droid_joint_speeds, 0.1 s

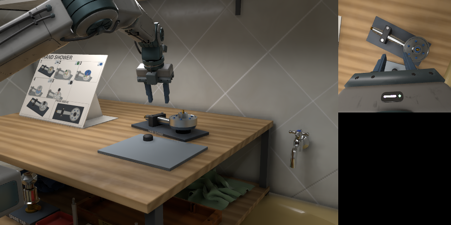R joints 59 60 74 87 120 -57 4, 676 -158 128, 34 11 -93, 28 -96 -1, 47. Torso joints 502. Base. Camera -238 -764 329, 83 51 -22, 52 -85 -2

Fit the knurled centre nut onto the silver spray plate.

[-0.01, 0.07, 0.09, 0.01, 0.12, -0.70, -1.09, 0.57, 0.000, 0.000, 0.000, 0.00]
